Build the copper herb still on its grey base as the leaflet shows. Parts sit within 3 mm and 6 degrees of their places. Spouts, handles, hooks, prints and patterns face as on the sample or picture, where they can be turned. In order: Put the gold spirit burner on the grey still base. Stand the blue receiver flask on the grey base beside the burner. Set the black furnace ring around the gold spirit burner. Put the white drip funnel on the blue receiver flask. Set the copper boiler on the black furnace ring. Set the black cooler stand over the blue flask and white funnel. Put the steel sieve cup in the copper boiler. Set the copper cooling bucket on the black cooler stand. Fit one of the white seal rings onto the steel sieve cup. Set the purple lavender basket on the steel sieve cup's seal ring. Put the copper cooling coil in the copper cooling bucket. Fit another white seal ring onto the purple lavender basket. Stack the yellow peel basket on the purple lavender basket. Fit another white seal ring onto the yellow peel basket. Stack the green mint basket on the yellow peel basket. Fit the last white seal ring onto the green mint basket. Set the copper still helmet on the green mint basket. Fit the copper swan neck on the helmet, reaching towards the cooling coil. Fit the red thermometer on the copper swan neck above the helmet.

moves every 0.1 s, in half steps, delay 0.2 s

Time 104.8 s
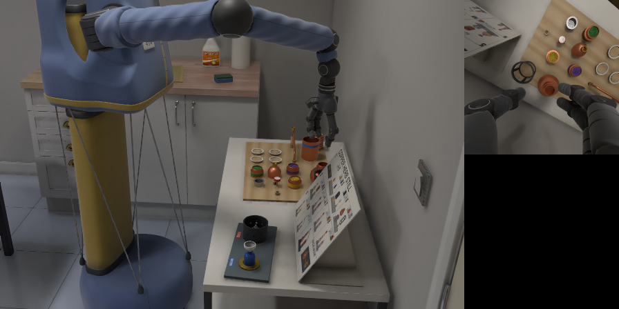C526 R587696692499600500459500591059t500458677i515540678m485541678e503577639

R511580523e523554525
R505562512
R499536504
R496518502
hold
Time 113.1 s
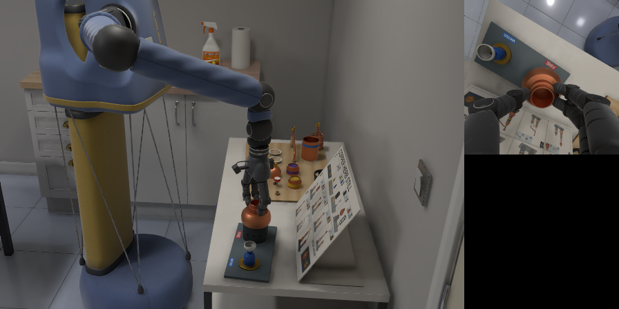C526 R520714603500600501468499595041t500467676i515531678m485531678e425583579

hold
Rt500518495i500485496m500486496
Rt500506499i500495499m500495499
Rt500499500i500501500m500501500
Rt500498500i500502500m500502500
R499498502t500497500i500503500m500503500
Rt500496500i500504500m500504500
Rt500493500i500509500m500508500
Rt500495500i500507500
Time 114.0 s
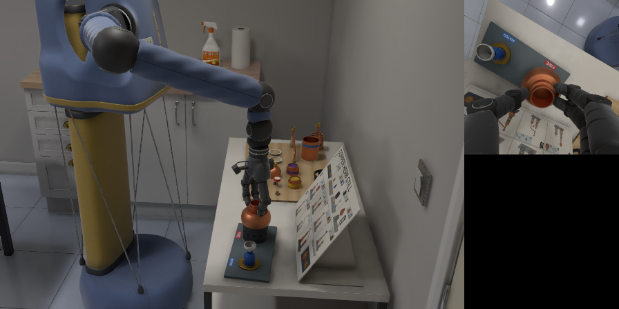C526 R520714603500600501468499595048t500463676i515534678m485534678e425583579

Rm500504500
hold
hold
hold
R500484503t500491500i500508500m500508500
R500468503t500488500i500511500m500511500
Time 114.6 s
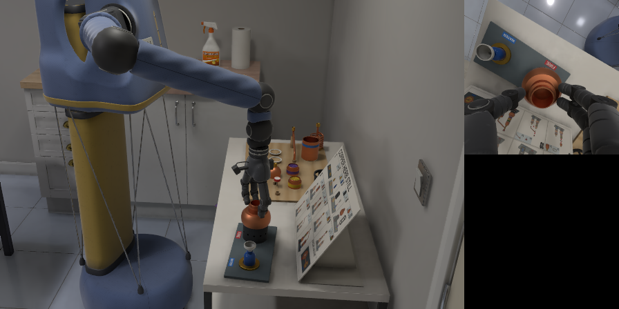C526 R520714603500600501468499595060t500458676i515541678m485541678e425583579

R502444507t500490500m500510500
R507424514
R529422536
R552432559499498502500e558464525
R567446572500496503500e582464534
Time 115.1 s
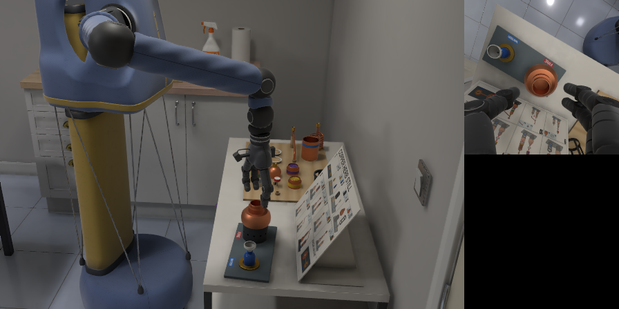C526 R523700606501600501468499595082t500447676i515551678m485551678e424578580

R572452576499494502500e580470536
R570454578500494500500e580476539
R567452578500494500500e576476540
R566452576500494500500e578478544
R566454576500492500500e575476547
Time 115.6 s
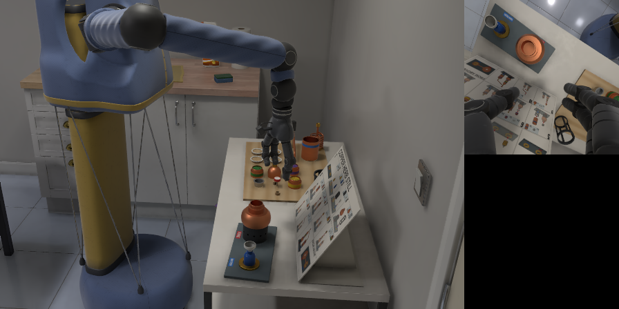C526 R542687625500600501463499593082t500447676i515551678m485552678e445569590

R570454578500492500500
R570454578500494500500e575462560
R569454576498494499500e573450569
R569450576498494499500e568458568
R567452578500492500500e567472566
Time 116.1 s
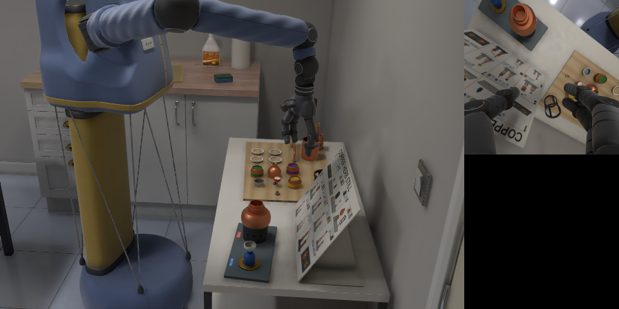C526 R561676645499600500458499591082t500447676i515551678m485552678e465558606

R569454576501492498500
R569454576500494497500
R567462575498494499500
R558502564498494499500
R546550554500492500500e557534547
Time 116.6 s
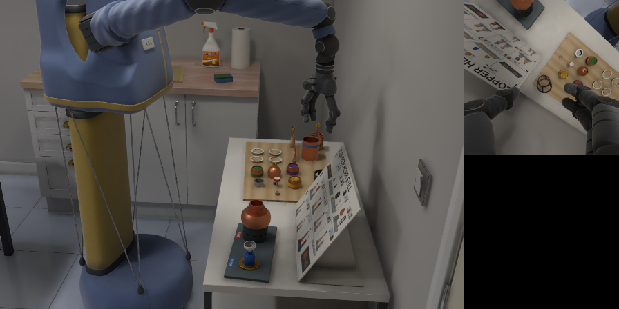C526 R579664665499600500452500588082t500447676i515551678m485552678e483552624

R528588532500492500500e546552527
R512604516498494499500e533562511
R502610507500494497500e525572498
R497610503e519586487
R497606503500496497500e518586489
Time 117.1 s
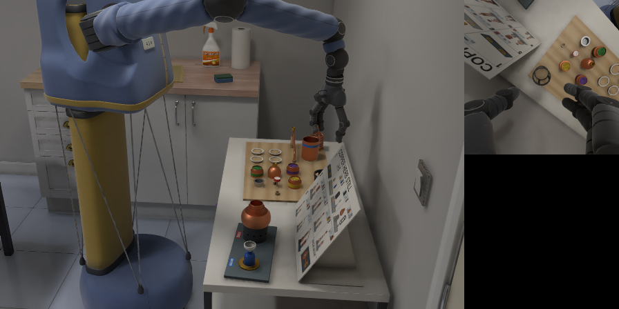C526 R587686673499600500446500584082t500447676i515551678m485552678e494564631

R497604503e518576497
R499586502e517558505
R499564502500498500500
R497536503
R497518503
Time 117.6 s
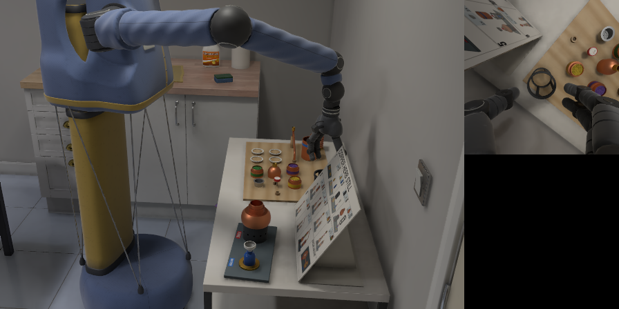C526 R587711672499600500444500583082t500447676i515551678m485552678e498580631

hold
R499500502
hold
hold
hold
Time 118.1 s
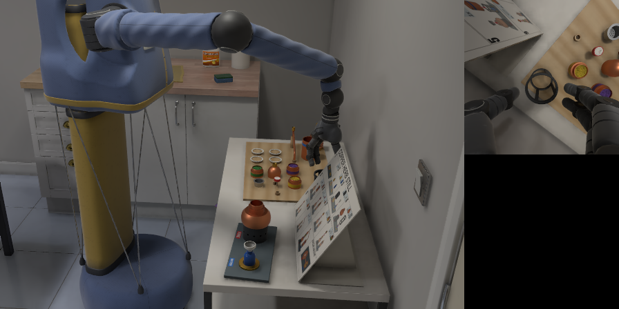C526 R587714672499600500444500583082t500447676i515551678m485552678e498582631

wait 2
R497504503
R499514502
R499526502
R500528503500500497500
R499522504
R497510503
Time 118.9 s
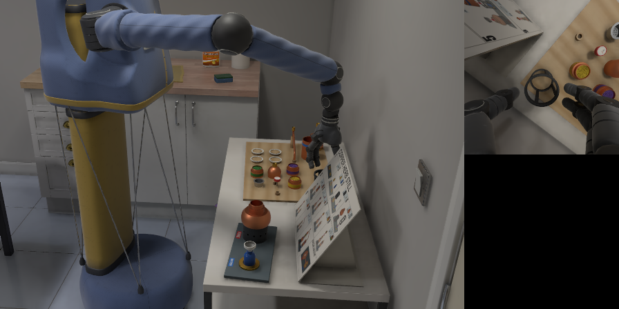C526 R587719672499600500444500583082t500447676i515551678m485552678e499586631

hold
R499498502
hold
hold
Rt500505500i500495500m500495500
hold
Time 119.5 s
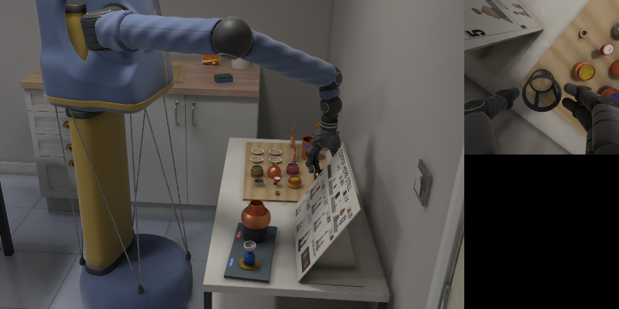C526 R587721672500600500444500583082t500447676i515551678m485552678e499587630

Rt500505500i500495500m500495500
Rt500505500i500495500m500495500
Rt500505500i500495500m500495500
Rt500505500i500495500m500495500
Rt500501500i500499500m500499500
Rt500506499i500496499m500496499
Rt500512499i500491499m500492499
Rt500516497i500488498m500488498
hold
Rt500516497i500487498m500487498
hold
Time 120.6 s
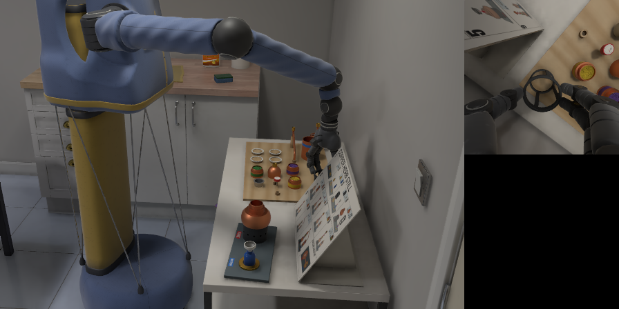C526 R587721672500600500444500583065t500456676i515544678m485544678e499587630

hold
R497484503
R497468503
R499442502
R497418503e495454503
R497396503e492442503
R499386504499498502500e489436506
R497384503500496503500e488440505
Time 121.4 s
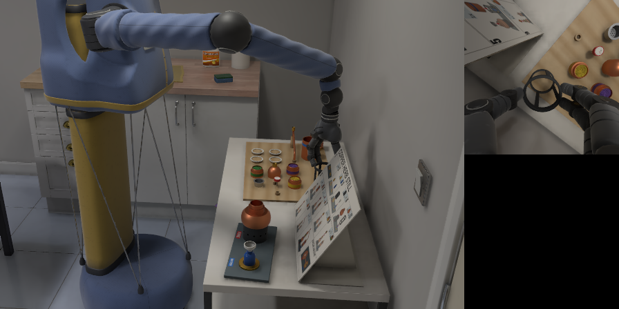C526 R587708672501600500444501583065t500456676i515544678m485544678e496577629

R499384504499494502500e488440508
R499382502500494500500e486438509
R497382500499494502500e485440511
R492382493499494502500e482436511
R486388485499494502500e474416517
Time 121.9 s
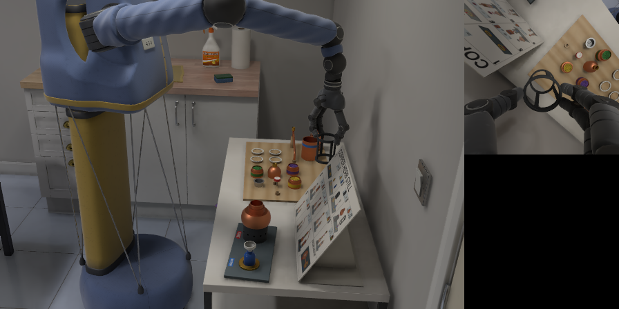C526 R587678672501600500441501580065t500456676i515544678m485544678e490559630

R471412464502494501500e462428498
R457440443500494500500e451458471
R444482421500494500500e447490448
R440514413500494500500e446508440
R437528411500494503500e446518437
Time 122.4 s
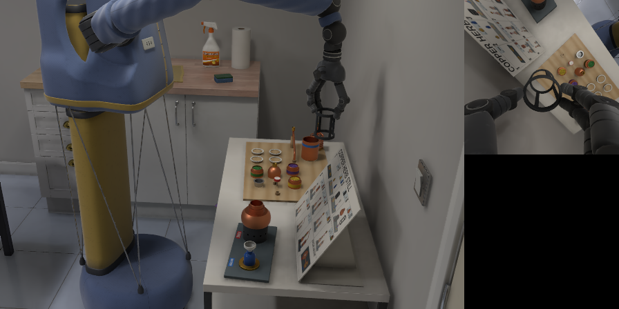C526 R581656665501600500437501577065t500456676i515544678m485544678e481544627

R438526413499494502500e444518440
R438526416499494502500e441518443
R436526415500494500500e439530439
R436524415500494500500e438536437
R436526412499494502500e437530445
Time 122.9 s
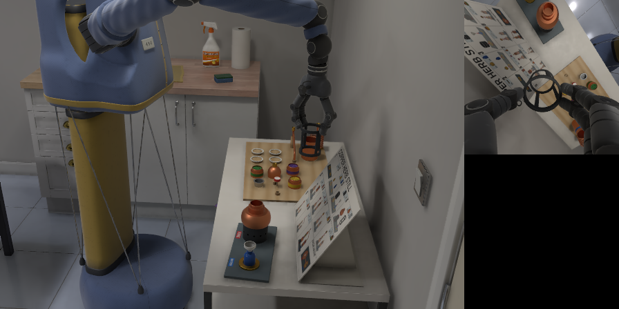C526 R563664638500600500432500573065t500456676i515544678m485544678e460548607

R436526412499494502500e439526452
R438526413500494500500e438524456
R438524413500494500500
R436524412499494502500
R436526412499494502500
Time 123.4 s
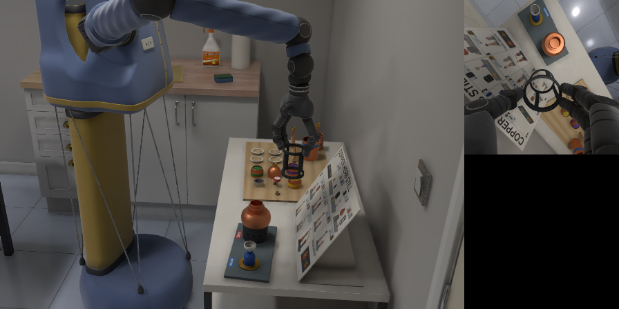C526 R546672614500600501428500569065t500456676i515544678m485544678e442554593

R438528413497494500500e441524467
R438526413498494499500e443522471
R438524413500494500500e440536469
R436524412500494500500
R438528413
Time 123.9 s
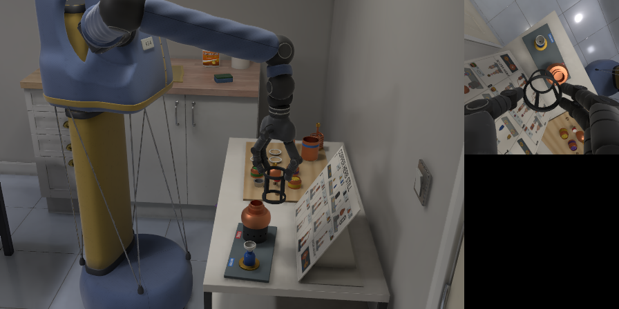C526 R530681590500600501424500565065t500456676i515544678m485544678e424561584

R442540420497498500500e451556473
R450554432497498500500e460562476
R466578454e486552485
R483592480e509548492
R496586499e517556493
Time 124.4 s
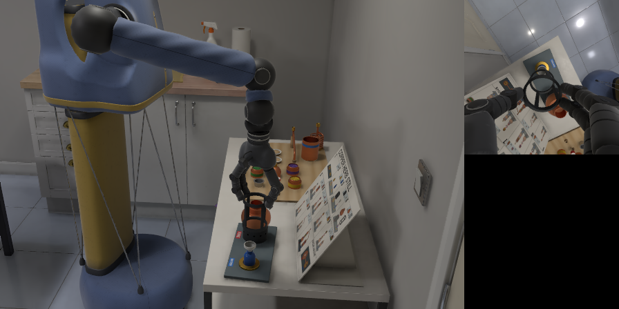C526 R515693569500600501422500562065t500456676i515544678m485544678e412574578

R499570504e509558492
R499550504e504554493
R497534503e504544495
R499520504e503532497
R499512504e506518500
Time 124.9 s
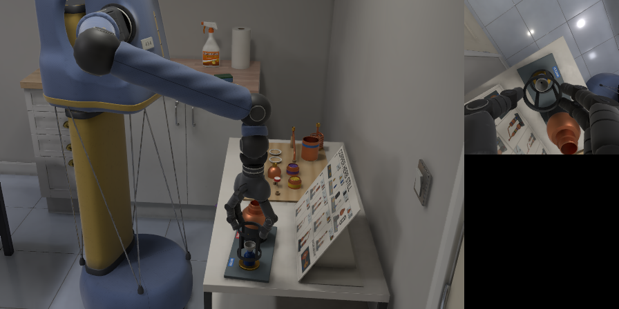C526 R513713567500600500422500562065t500456676i515544678m485544678e414586576

hold
hold
hold
hold
hold
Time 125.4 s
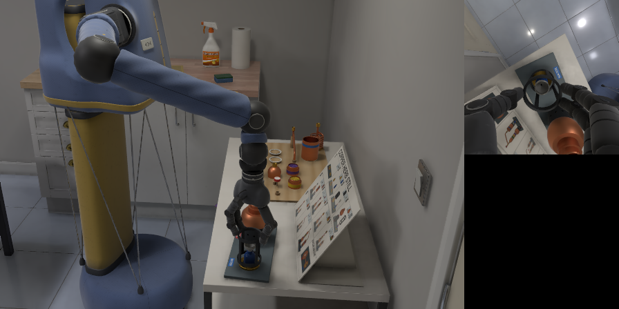C526 R513716567500600500422500562065t500456676i515544678m485544678e414588576

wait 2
R499502502500498500500
R499508502
R499512502
R499512502
R497510503
R499504504
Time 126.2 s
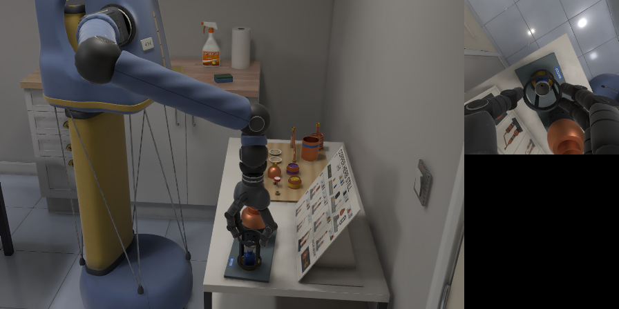C526 R514719567500600500421500561065t500456676i515544678m485544678e415590576

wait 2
R499496502
hold
Rt500512498i500490499m500490499
Rt500504500i500497500m500497500
Rt500499500i500501500m500501500
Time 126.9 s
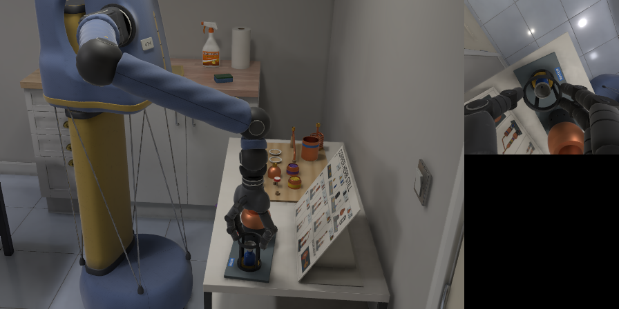C526 R514720567500600500421500561068t500454677i515545678m485545678e415590576

R497498503t500498500i500502500m500502500
Rt500497500i500503500m500503500
Rt500496500i500504500m500504500
Rt500492500i500506500m500507500
Rt500494500m500505500
Rt500497500
hold
R500494503
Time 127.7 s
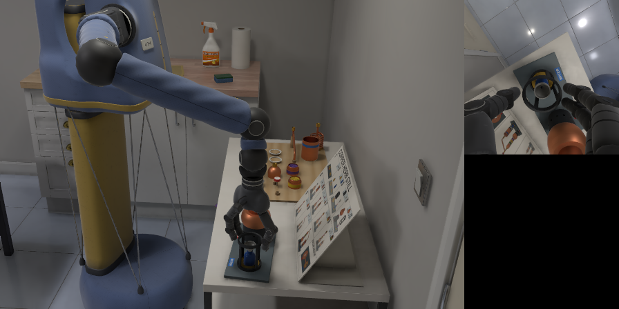C526 R513721567500600500421500561082t500446677i515551678m485552678e415590576

R500488503
R500482503
R497474503
R497472503
R497478503
R499486502
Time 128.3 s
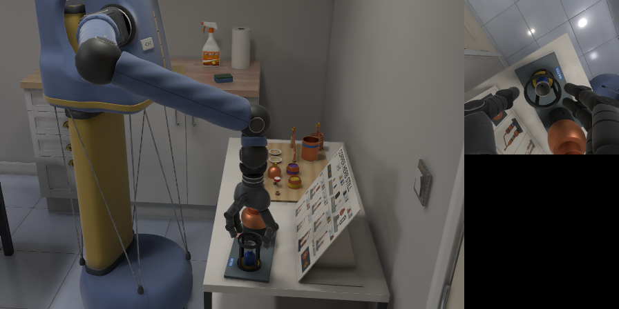C526 R514717567500600500421500561082t500446677i515552678m485552678e414589576

R499492502
hold
hold
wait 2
R499484504t500509500i500492500m500492500
R501470511t500512500i500488500m500488500
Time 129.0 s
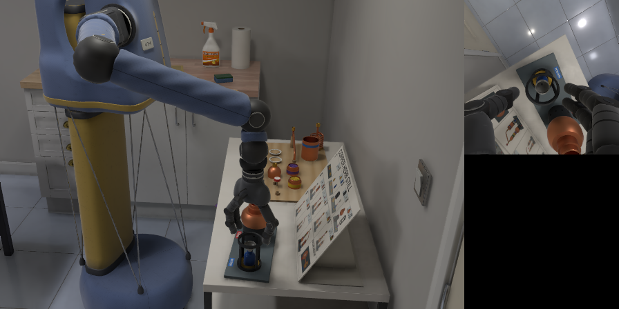C526 R514715567500600500421500561082t500446677i515552678m485552678e414588576

R502452534t500512500i500488500m500488500e503482503
R505444561t500502500i500499500m500499500e505474504
R509450587t500505499i500497499m500497499
R510464604t500504500i500496500m500496500
R513476613t500505500
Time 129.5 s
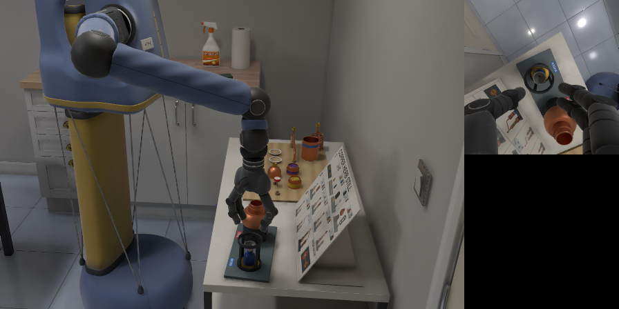C526 R515706575500600500421501561061t500457677i515542678m485542678e413583576

R512484614i500495500m500495500e535492509
R512492617t500505499e543494511
R512494617t500501500m500498500e543494511
R512498617e548500512
R510502616e555502516
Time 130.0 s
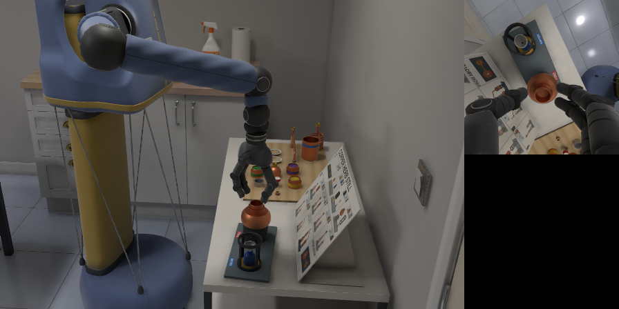C526 R518701605500600499421501561049t500464676i515536678m485536678e422581579

R512504617e562502520
R513506615e565502523
R512508614e564502524
R510510616e568506528
R510514616e571510531
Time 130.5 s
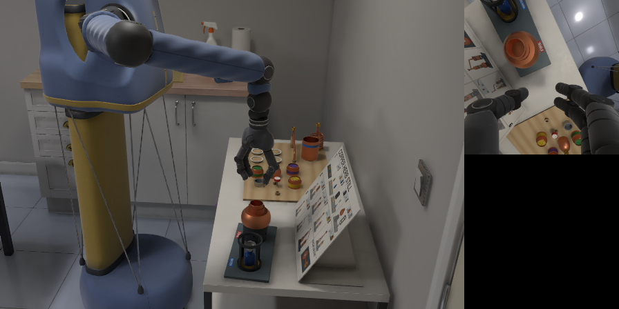C526 R522703635500600499421501561049t500464676i515535678m485535678e439580585

R512516614e575510536
R510524613e576518538
R512528611e579522543
R511536608e580526546
R510546604e578536550
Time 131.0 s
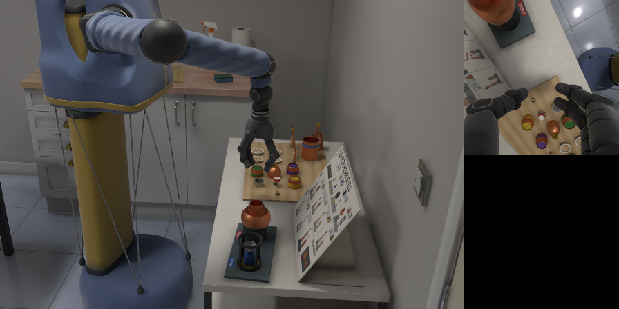C526 R526708665500600499421501561049t500464676i515535678m485535678e461582596

R509558593e570546545
R507570578e561554543
R505570552e540552527
R502560528
R499538513
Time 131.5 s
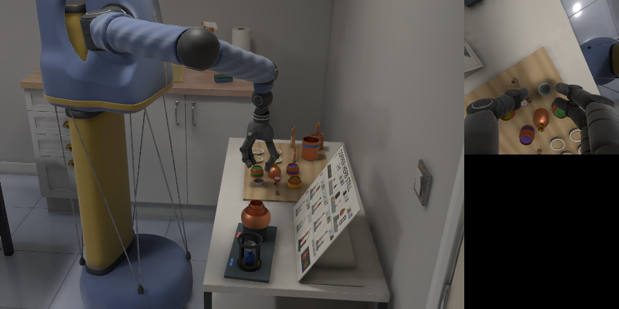C526 R529724689500600499421500561049t500464676i515535678m485535678e479593608

R498520506
hold
R499500502
hold
hold
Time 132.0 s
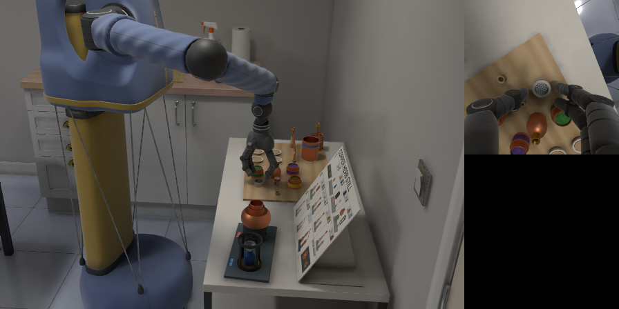C526 R529732691500600499421501561049t500464676i515535678m485535678e481597609

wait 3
R499506502
R500516500
R500524503
R500526503
R499520502500500500500
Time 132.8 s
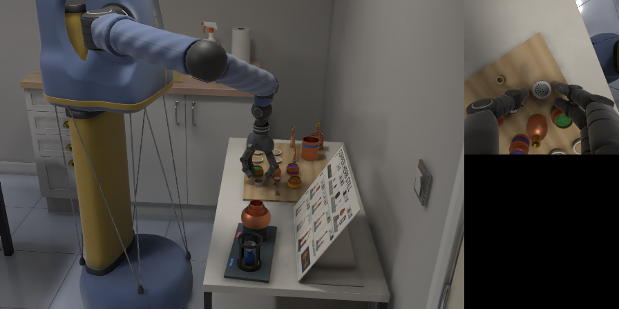C526 R529735691500600500421500561049t500464676i515535678m485535678e481600610

R499510502
hold
hold
hold
Rt500505500i500495500m500495500
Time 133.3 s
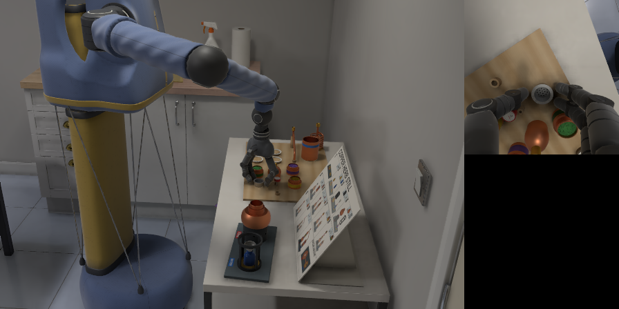C526 R529738691500600500421500561049t500464676i515535678m485535678e482602610

hold
Ri500495500m500495500
Rt500505500i500495500m500495500
Ri500495500m500495500
Rt500504500i500495500m500495500
Rt500501500i500500501m500499500
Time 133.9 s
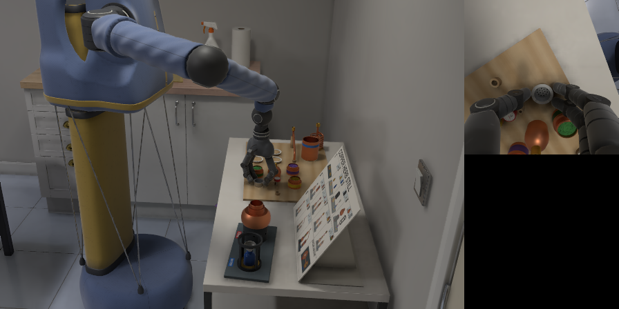C526 R529738691500600500421500561038t500469676i515530678m485530678e482602610

Rt500503499i500499499m500499499
R499500502i500499499
Rt500504499i500497499m500497499
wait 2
R497486503
R499470502500502500500
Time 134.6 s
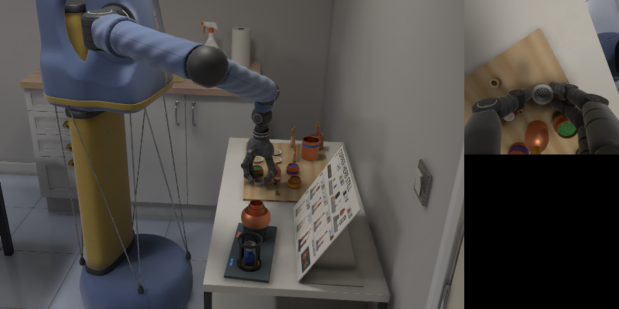C526 R529739691500600500421500561034t500471676i515528678m485528678e481602610

R498446493500504500500e485464487
R496428480500508500500e476452482
R493416459500516500500e457450467
R493418435500524500500e437454453
R492434416502530501500e426466448
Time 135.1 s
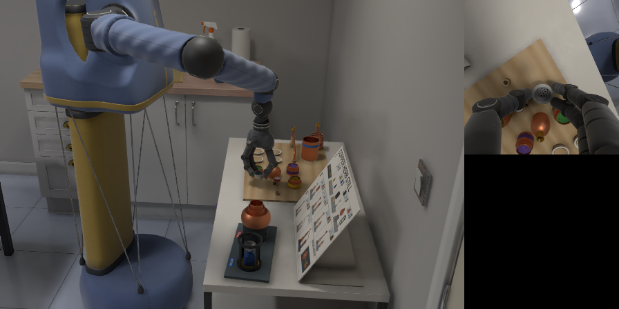C526 R529724686501600500425501567034t500471676i515528678m485528678e476592605

R489448403499534502500
R489460397499536502500
R490466396500536500500
R489470394500536500500e418494454
R487470396500534500500e424490462
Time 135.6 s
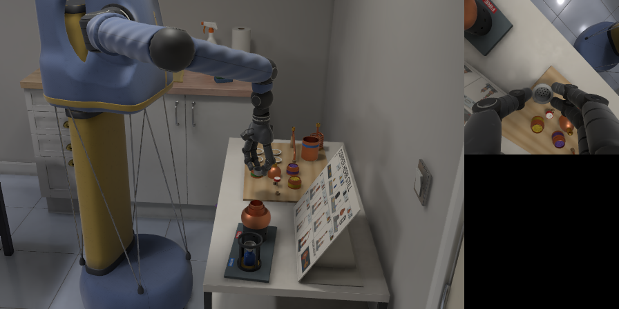C526 R526711660500600501449500586034t500471676i515528678m485528678e454586591

R487468396497534500500e424488465
R489468394497536500500e426494469
R489466394500536500500e432500475
R492466394500534500500e433498476
R489472394497532500500e441500480
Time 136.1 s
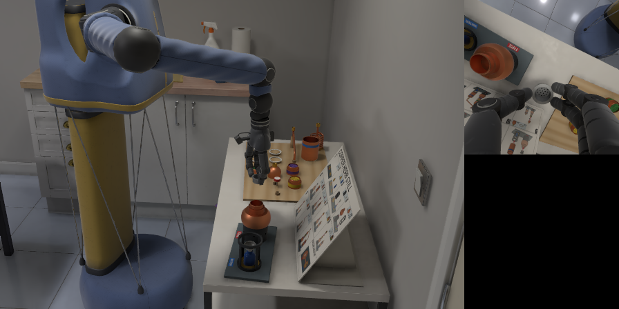C526 R523703631501600501480499598034t500471676i515528678m485528678e433584582

R488476399497528500500e448504484
R490484414498518499500e460502488
R493496432497510500500e477506493
R494508458
R497518479
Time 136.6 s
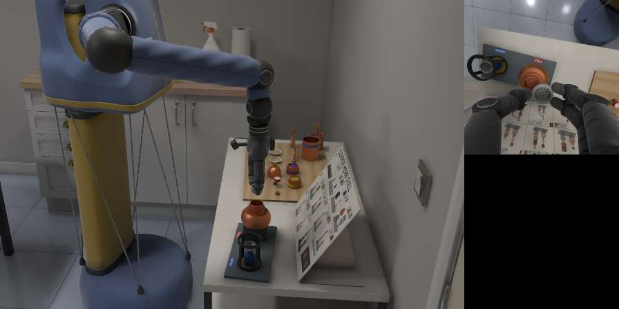C526 R520699608501600501500499600034t500471676i515528678m485528678e421583578

R498518493
R499512502
hold
hold
hold
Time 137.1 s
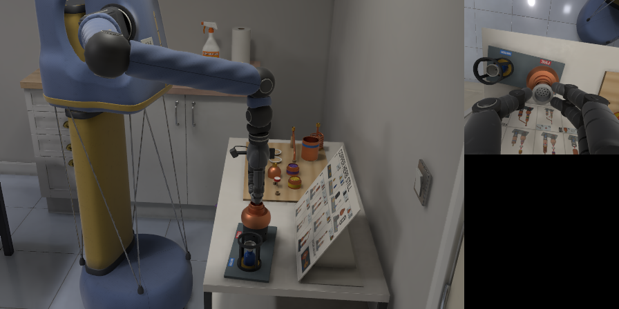C526 R520704603501600500501500600034t500471676i515528678m485528678e420586578

hold
R499498502
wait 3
R499502504500502500500
R499510504500504500500
R500516503
